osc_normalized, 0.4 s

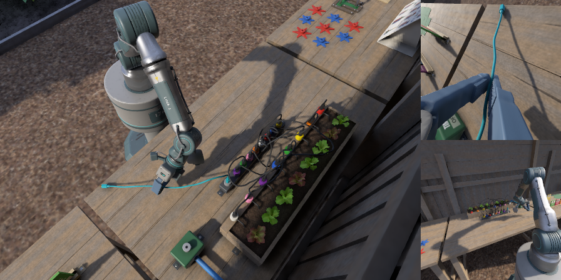R 561 -293 68, -7 -62 -78, -30 76 -58, 4. Base. Camera 944 -374 987, -38 34 -86, 68 73 -1

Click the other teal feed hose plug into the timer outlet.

[0.022, -0.012, -0.001, -0.004, -0.004, 0.021, 0.86, 0.000, 0.000, 0.000]
